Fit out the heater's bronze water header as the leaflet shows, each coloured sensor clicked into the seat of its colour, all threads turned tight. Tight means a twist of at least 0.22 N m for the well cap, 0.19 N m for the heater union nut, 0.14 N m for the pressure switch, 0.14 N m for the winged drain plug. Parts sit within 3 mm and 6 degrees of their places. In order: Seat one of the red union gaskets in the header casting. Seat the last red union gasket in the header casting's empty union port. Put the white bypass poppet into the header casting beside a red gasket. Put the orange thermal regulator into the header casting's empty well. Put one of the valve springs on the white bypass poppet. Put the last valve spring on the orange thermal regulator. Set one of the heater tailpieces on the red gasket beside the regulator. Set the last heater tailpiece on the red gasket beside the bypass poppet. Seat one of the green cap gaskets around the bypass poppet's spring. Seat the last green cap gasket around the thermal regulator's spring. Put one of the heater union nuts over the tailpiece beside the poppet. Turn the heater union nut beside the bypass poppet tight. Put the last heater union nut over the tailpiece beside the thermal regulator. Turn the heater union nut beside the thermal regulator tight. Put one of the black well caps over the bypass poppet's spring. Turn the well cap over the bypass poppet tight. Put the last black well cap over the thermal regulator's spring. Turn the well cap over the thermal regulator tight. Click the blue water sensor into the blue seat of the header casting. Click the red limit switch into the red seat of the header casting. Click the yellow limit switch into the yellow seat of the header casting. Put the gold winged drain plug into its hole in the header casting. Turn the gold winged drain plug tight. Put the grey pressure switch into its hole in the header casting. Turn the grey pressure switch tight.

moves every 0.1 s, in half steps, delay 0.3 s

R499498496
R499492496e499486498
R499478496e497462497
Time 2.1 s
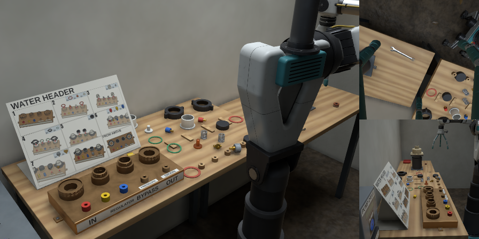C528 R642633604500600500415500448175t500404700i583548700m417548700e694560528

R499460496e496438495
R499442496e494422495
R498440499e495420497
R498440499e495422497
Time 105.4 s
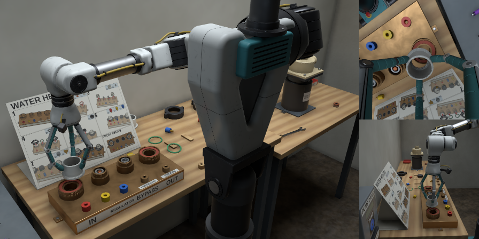C528 R420661477500600501406499533050t500470699i528517699m472517699e500586521

hold
hold
hold
hold
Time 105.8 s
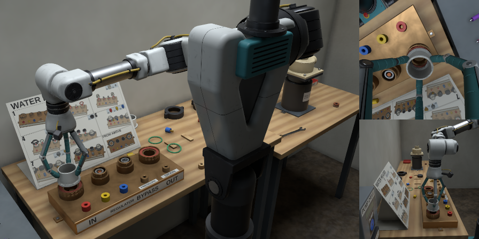C528 R419664475500600500405500532050t500470699i528517699m472517699e499587519

hold
R502498499
R502500499502500499500
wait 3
R499504496502498501500
R501512496505498503500
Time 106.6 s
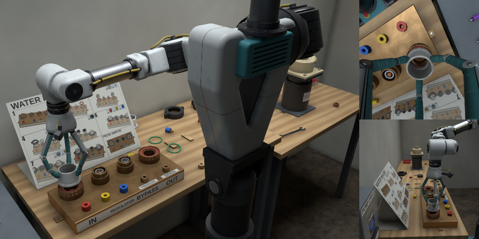C528 R419664475500600501405500532050t500470699i528517699m472517699e499587519

R501520496
R501522496504500501500
R501520496
R499516496t500516497i479488494m523486493
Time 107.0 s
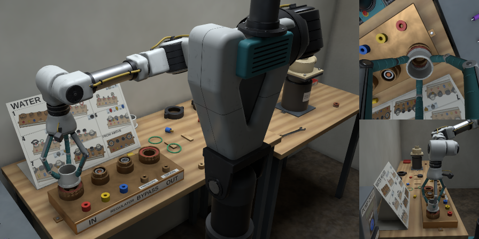C528 R419666475499600502405498531050t500470699i528517699m472517699e499588519

R501512496
hold
R501502498
hold
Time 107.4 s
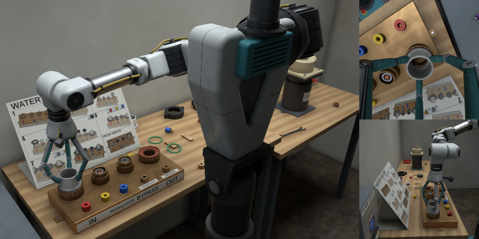C528 R419669475499600503405498531051t500469699i528517699m472517699e499589518

hold
R499498498
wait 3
Rt500510498i487493497m514491496
R501500498t500502500i498499500m502499500
Rt500499500i501500500m499500500
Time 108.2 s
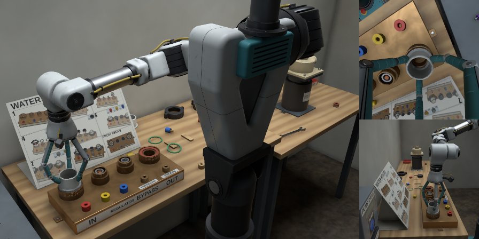C528 R419669475499600503405498531051t500469699i528517699m472517699e499589518

Rt500499500i501501500m499501500
Rt500498500i501501500m499501500
Rt500498500i502501500m498501500
Rt500492500i506503500m494503500
Rt500491500i507503500m494503500
Ri505502500
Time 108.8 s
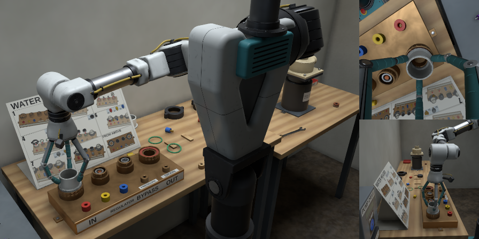C528 R419669475499600503405498531056t500466699i530518699m470518700e499590518

hold
hold
Rm499500500
R499494498
R499486498
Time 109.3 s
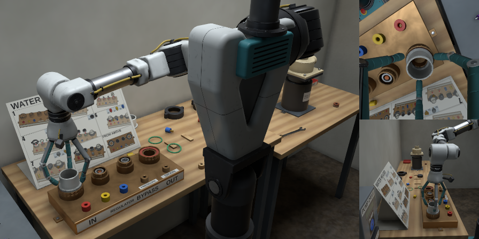C528 R419669475499600503405498531071t500458699i536521699m464521700e499590518

R499476498
R501460498
R501446498
R499434498
R499436496
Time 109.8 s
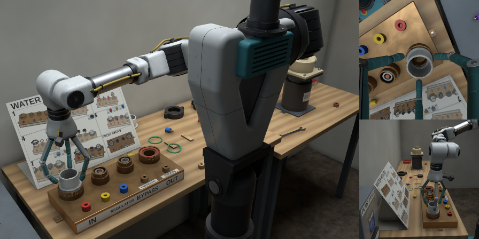C528 R419666475499600503405498531071t500458699i536521699m463521700e499588518

R501456496
hold
hold
R499496498
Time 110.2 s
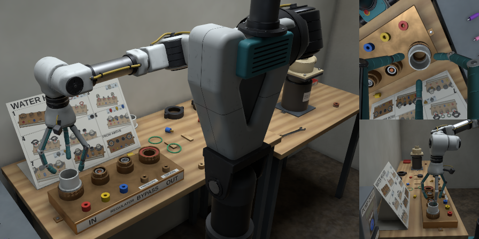C528 R419657475499600503405498531071t500458699i536521699m463521700e499584520

hold
hold
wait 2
R501498496
hold
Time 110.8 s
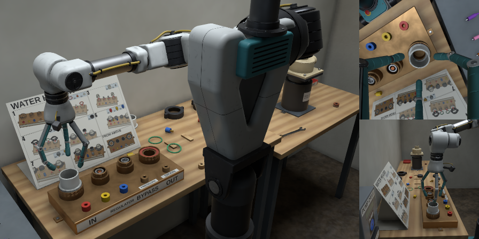C528 R419655475499600503405498531071t500458699i536521699m463521700e498584520

hold
R499500496
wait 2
R501478498
R502454499501498502500
R507422508501492502500
R513404523501484504500e513448536
R528406561502470506500e539446562
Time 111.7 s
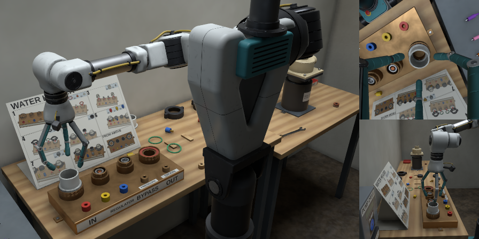C528 R419654475499600503405498531071t500458699i536521699m463521700e498584520

R544420595502458508500e571450586
R557446625502450508500
R563466640503446510500
R567486645505444509500
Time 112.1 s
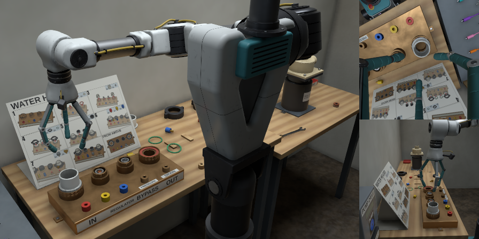C528 R422639483495600504402494518071t500458699i536521699m463521700e504575529

R568496647507444510500
R567504645507444510500
R567510645507444510500
R565514644509444510500
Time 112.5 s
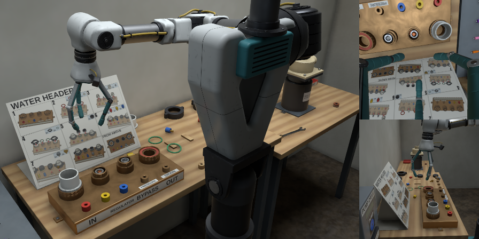C528 R432635506488599503402488487071t500458699i536521699m463521700e523572544

R565516646511444509500e628492540
R565516646514444511500e622490531
R567516645514444511500e624490524
R567516645514446511500e615494517
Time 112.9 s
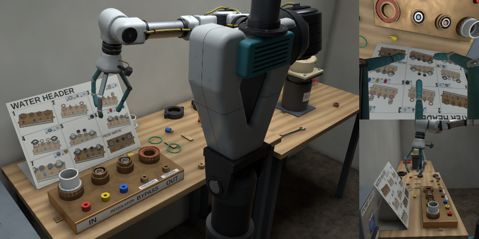C528 R442637530481598503411484457071t500458699i536521699m463521700e544572552

R567518645514446511500e607494511
R565516646516446512500
R565518646518446511500
R561520645518446511500
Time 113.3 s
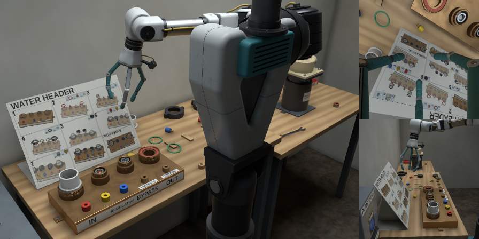C528 R453640555474597502430483431071t500458699i536521699m463521700e563571556

R557526646520448511500
R544540644517454510500
R527558638514464506500
R494582616509478504500e449528496
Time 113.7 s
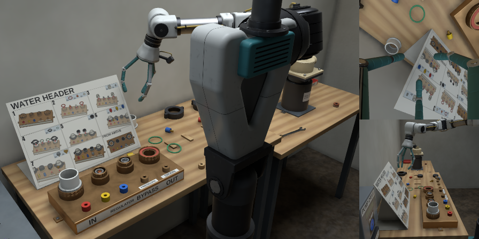C528 R462644579467594502455486412071t500458699i536521699m463521700e575571556

R461600586e414542492
R433612551e394548485
R422612525
R425600507
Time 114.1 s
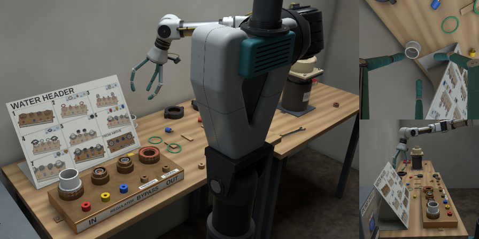C528 R463656599464593502470490405071t500458699i536521699m463521700e570574555

R435588500
R454570499502500501500
R470556498
R485534498
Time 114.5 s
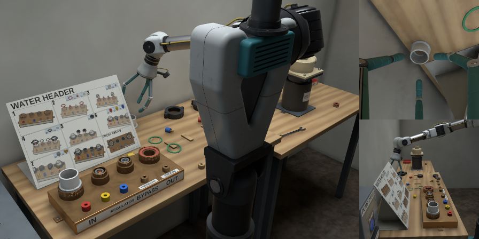C528 R453671603464593502470490405071t500458699i536521699m463521700e556581553

R494516495
hold
hold
hold
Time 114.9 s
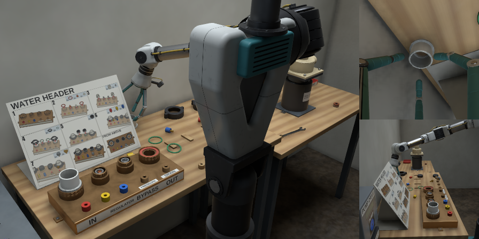C528 R448681604464593502471491405071t500458699i536521699m463521700e546587549

hold
hold
hold
R501494496
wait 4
